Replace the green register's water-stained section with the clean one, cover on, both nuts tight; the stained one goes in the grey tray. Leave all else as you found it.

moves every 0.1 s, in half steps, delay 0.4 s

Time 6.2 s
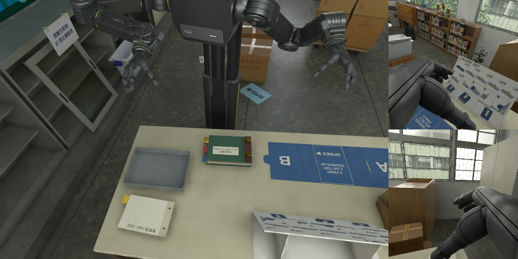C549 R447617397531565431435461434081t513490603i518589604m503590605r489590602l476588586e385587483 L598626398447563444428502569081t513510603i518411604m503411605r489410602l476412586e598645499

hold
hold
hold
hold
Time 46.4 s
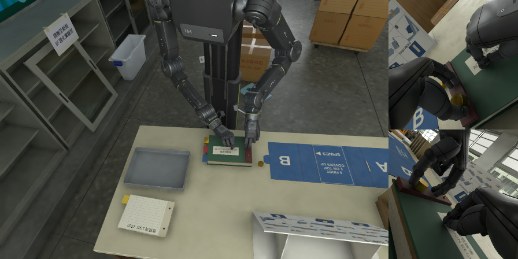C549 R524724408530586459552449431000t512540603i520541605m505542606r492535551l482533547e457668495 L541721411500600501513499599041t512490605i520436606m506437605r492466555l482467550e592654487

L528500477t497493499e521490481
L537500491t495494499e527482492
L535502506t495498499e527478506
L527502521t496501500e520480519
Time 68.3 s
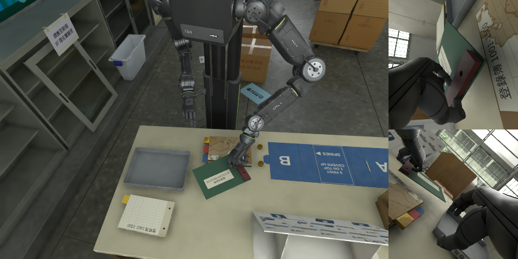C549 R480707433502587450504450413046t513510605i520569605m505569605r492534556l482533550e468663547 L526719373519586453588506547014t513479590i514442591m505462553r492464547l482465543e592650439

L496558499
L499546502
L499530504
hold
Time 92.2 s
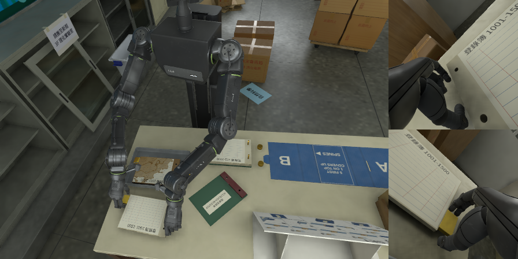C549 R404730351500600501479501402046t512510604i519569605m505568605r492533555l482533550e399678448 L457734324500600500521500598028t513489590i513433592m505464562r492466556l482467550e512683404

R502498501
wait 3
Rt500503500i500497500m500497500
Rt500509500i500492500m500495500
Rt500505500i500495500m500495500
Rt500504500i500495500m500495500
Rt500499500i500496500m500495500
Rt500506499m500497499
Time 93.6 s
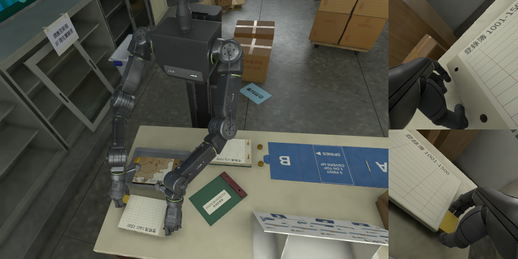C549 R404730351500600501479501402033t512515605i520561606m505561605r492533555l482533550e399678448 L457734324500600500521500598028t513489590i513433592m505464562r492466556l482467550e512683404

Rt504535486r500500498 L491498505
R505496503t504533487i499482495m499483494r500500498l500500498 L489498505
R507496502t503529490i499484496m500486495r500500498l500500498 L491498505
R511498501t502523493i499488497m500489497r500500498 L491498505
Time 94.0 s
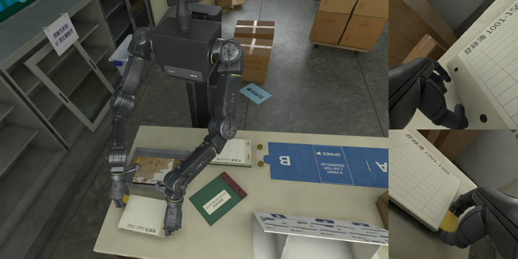C549 R404730351500600501479501402030t513518604i519561605m506561605r492534552l483533548e399678448 L456734324500600500521500598028t513489590i513433592m505464562r492466556l482467550e512683404

R513498500t502518496i499490498m500491498r500500498l500501498
Rt502514497i499492499m500493499r500501498 L493498504
R511496501t502512498i500494499m500495499 L494496506500500500500t502500500i500500499
R509490502t503512498i500495499m500496499l500501499 L494490506
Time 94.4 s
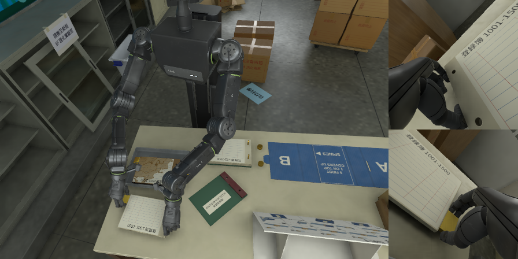C549 R405730351500600501478501402030t512518604i520561605m505561605r492533550l482533545e400678448 L455734325500600500521500598028t512489590i513432592m505464562r492466556l482467550e510682404

R506482500t503515497i500494499m500495499r500501499 L495482506
R506470500t504521495i500492498m500493498 L495470506t503501500
R506458500t505524494i500490498m500491497 L495460506t504501501i500502500
R507450502t505524493r499501499 L495450506
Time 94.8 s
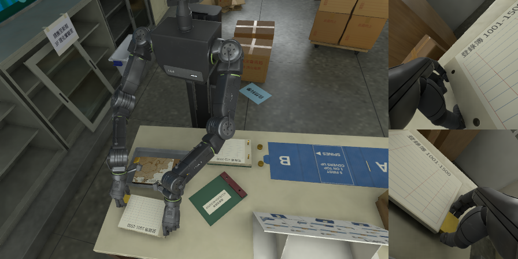C549 R405730351500600501478501402032t511516605i519560605m505560605r492534548l482534544e400678448 L455734325500600500521500598028t511488590i513431591m505464562r492466556l482467550e510682404

R507446502 L495446506t505502500
R507444502t505523494 L495444506
R506448500t505522494 L495446504
R506460500 L495460504t505502500
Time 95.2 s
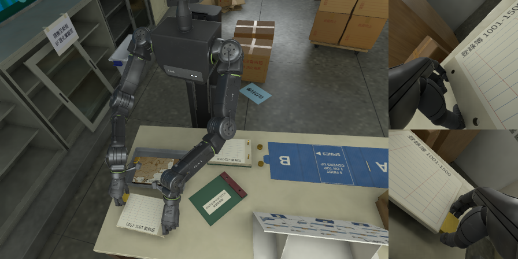C549 R405725351500600501478501402031t511516605i519560605m505560605r492535547l482535543e398677448 L455729325500600500521500598028t511488591i513431591m505464562r492466556l482467550e511682403

Rt506520495i500492498m500493498 Li500502499
Rt506519496 L495488506
Rt506518496i500493498m500494498 Lt506501500
L494494506
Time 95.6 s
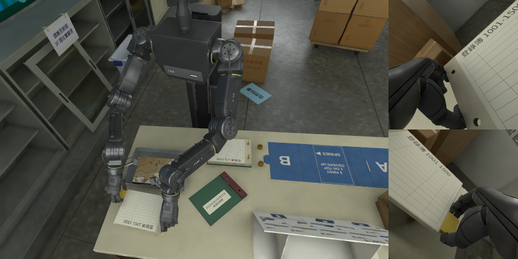C549 R405717351500600501478501402031t511516604i519560606m505560605r491536547l482535543e396675448 L455721324500600500521500598029t512489591i513432592m505464562r492466556l482467550e513681402

hold
R507494502t506522494i500491498m499492497 L494494506
R507486502t506524494i500490498m499491497e501482496 L494484506i500501500e495482497
R507472502t506525493i500489498m500490497e501468496 L494472506e495468497
R507456502t507526492i500489497e503454495 L495456506t506501499e493454498
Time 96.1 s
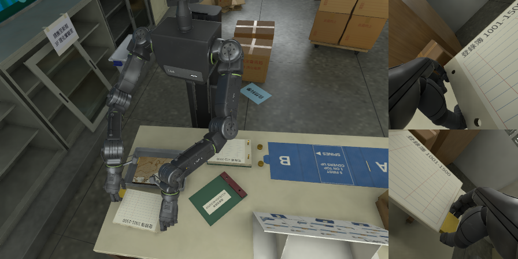C549 R405716351500600501478501402031t511516605i519560605m505560605r491536547l482535543e396674448 L455720325500600500521499598028t512489591i513433591m505464562r492466556l482467550e513680402

R509442502t507525493e505446494 L495442506e493446498
R509434502t507524494m500491497e505442494 L495432506e493442498
R507436502e505442494 L495434506e493440498
R506436500t507522494i500491498m499492497e505442494 L493434504i500501500e491440498
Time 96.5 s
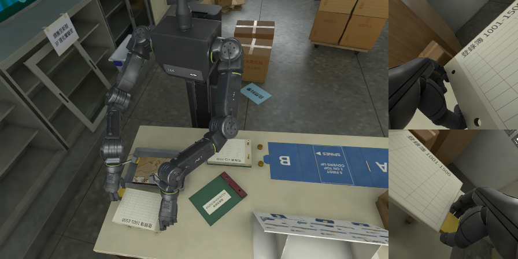C549 R405712351500600501478501402031t511517604i519560605m505560605r491536547l482535543e395671448 L455716325500600500521499598028t512489591i513433591m505464562r492466556l482467550e513677402

R506442500e505444494 L493442504e491442498
R506446500t506521494e505446496 L494446506t506501499e491444498
R507446502e505446496 L495446506t507501499e492444500
R509444502e505444496 L495442506e492444500
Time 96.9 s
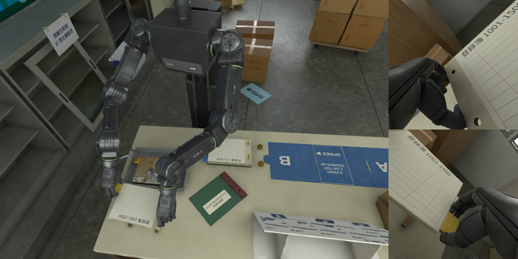C549 R405702351500600501478501402031t512516605i519560605m505560605r491536547l482535543e395662448 L455706325500600500521500598028t512489590i513433591m505464562r492466556l482467550e513668401

R509442502t507523494e505444496 L495440506e492444500
R509446502t507524493e507446496 L495444506t507502500e492444500
R507444502t507525493i500490498m500491497e507446496 L495444506e491442498
R507444502e507444496 L495444506e491442498
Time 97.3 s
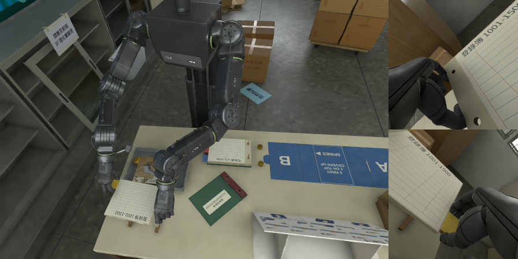C549 R405693351500600501478501402031t511516604i519560605m504560605r491536547l482535543e395653448 L455698324500600500521500598027t513488590i513433591m505464562r492466556l482467550e513659401

R507442502e507442496 L495442506t507502499e489442499
R507442502t507524493e506442494 L494440506e489440499
R509446502t507523494e507442496 L494444506t507502499i501500500e489442499
R508456500m500492497e509446495 L495454506e490444501
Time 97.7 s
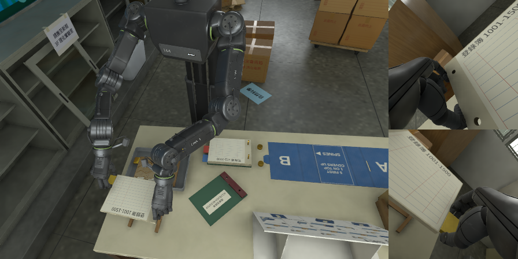C549 R405685351500600501478501402031t512517604i519560605m504560605r491536547l482535543e395644448 L455689324500600500522500598028t513489591i513433591m505464562r492466556l482467550e513650401

R508470500e509462495 L495470506e490460501
Rt507522495i500491498 Li500499500
Rm500492498
R507496502
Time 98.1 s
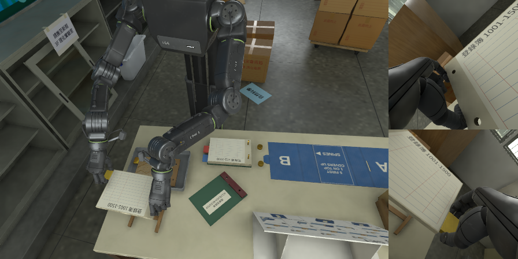C549 R405677351500600501478501402031t512516604i519560605m504560605r491536547l482535543e395637448 L455681324500600500522500598028t513489591i513433591m505464562r492466556l482467550e513644401

hold
hold
Rt507520495m500493498 B497503499
Ri500492498 Lt507503499 B489513495
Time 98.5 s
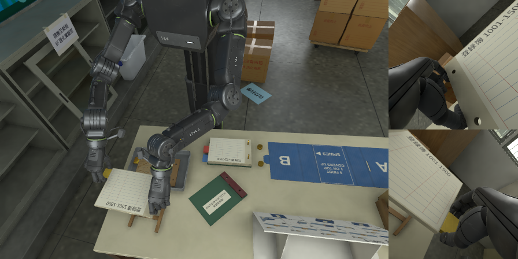C549 R405675351500600501478501402031t511516605i519560605m504560605r491536547l482535543e396633448 L455679324500600500522500598028t513489591i513432591m505464562r492466556l482467550e513639402

R511496503498498501500t507519495 B479525490
Rt507520495 B472534487
Rt507522494i500491498m500492497 B469537486
Rt507524494i500490498m500491497 Lt506502499 B471533488
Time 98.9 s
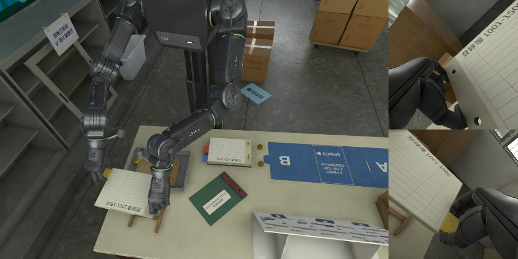C549 R406675352501600501478501403031t512516605i519560605m505560605r491536547l482535543e398633449 L455679325501600501522499598028t513489591i513432591m505464562r492466556l482467550e516639402

Rt507524493 B479524491
B490512495
Rt507523494
hold
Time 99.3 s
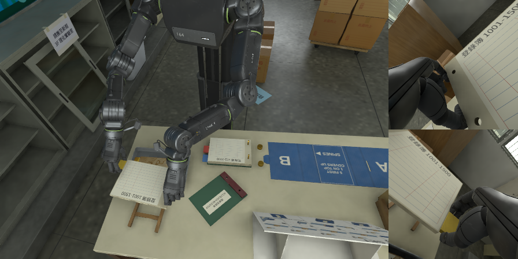C549 R422674361499600500474500403031t512517605i519560605m505560605r491536547l482535543e415633459 L470678333500600500526500597029t513489591i513432591m505464562r492466556l482467550e531639407

Rt507521494m500492497
Lt505502499
Rt507520495i500491498m500493498
Li500500499
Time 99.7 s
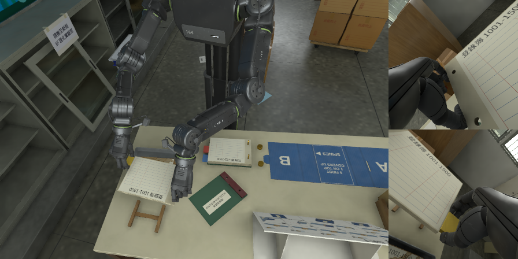C549 R422675362500600501473501404031t512517605i519560605m505560605r491536547l482535543e418633460 L470679333501600501527499596029t513489591i513432591m505464562r492466556l482467550e533639407

hold
hold
hold
Lt505502499
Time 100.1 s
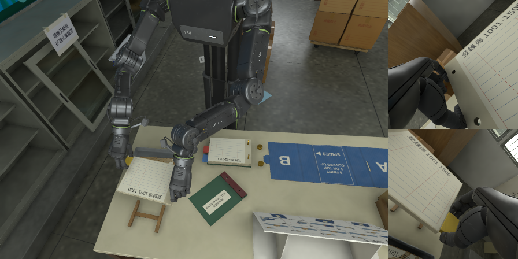C549 R423674363499600500474500404031t512517604i519560605m505560605r491536547l482535543e418633460 L471679334500600500527500596029t513489591i513432591m505464562r492466556l482467550e533639407

Li500500501
hold
hold
R531510520499498498500 L519510528500498500500t505502499
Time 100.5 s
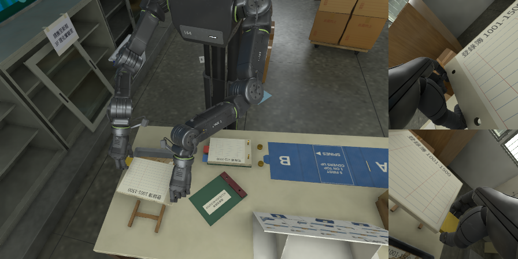C549 R422675362500600501473500404031t512517604i519560605m505560605r491536547l482535543e418633460 L470679333500600500527499596029t513489591i513432591m505464562r492466556l482467550e533639407

R553522538 L542522548500496500500
R576534556499496498500 L565534568i500501500
R584536564 L575538575498496501500
R589540567499494498500 L579540581500496500500
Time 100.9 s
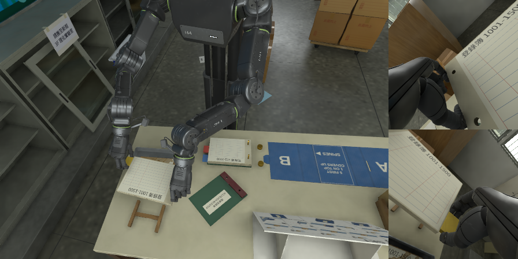C549 R423675363500600500474500404031t512517604i519560605m505560605r491536547l482535543e418634460 L471679334500600500527500596029t512489591i513432592m505464562r492466556l482467550e534640408

R589542567499494498500 L579542581500494500500
R589544565499494498500 L578542579
R587542566499494498500 L578544579500496500500
R589542567e517538535 L578542579500496500500i500501499e589520552
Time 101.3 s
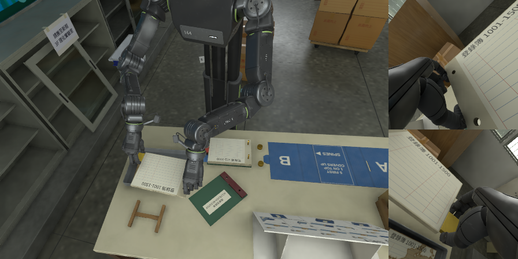C549 R435681372500600500475500403031t512517604i519560605m505560605r491536547l482535543e418642468 L483685345500600500524500597028t512489591i513432592m505464562r492466556l482467550e549650414

R589542567499494498500 L579542581500496500500
R589542567 L579542581502494499500
R589542567499494498500 L577544581
R589542567499494498500 L577544581500496500500
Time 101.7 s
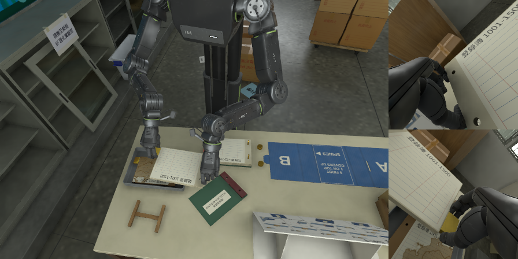C549 R448688383500600500478500402031t512517604i519560605m505560605r491536547l482535543e420649474 L497693356500600499522501598028t512489591i513432592m505464562r492466556l482467550e564655424

R589542567499494498500 L577542581499496498500
R589542567499494498500 L577542581499496498500t506502499
R590542569499494498500 L576542579500496500500
R590542569e538528528 L576542579500496500500e572474558
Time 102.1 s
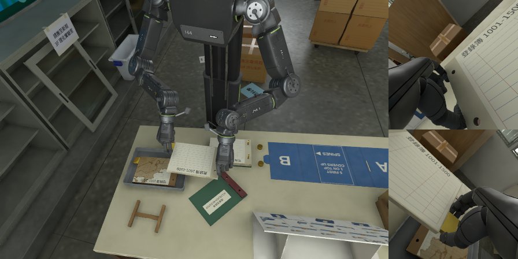C549 R461696394500600500480500402031t512516604i519560605m505560605r491536547l482535543e424655480 L511700369500600500519500598028t512489591i513432591m505464562r492466556l482467550e579656433

R589542567499494498500t508521495 L576542579500496500500r500501500
R589540567 L575542582500496500500
R589540567499494498500 L575542582500494500500
R589542567499494498500 L575542582
